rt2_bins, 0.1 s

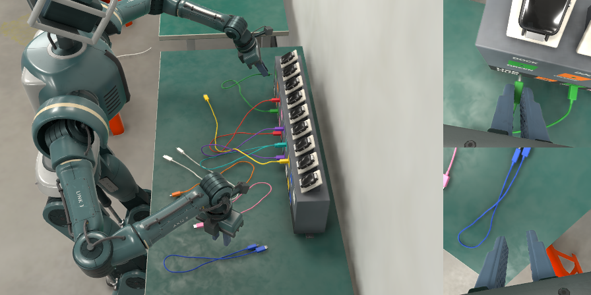R 405 -371 177, 4 6 -100, 83 -56 0, 24. L 575 355 124, 47 0 -88, 0 -100 0, 9. Base. Camera 408 -1256 1427, 0 69 -72, 100 -3 -2

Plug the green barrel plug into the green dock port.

0 128 128 128 128 128 128 200 130 128 127 126 127 126 254 128 128 128
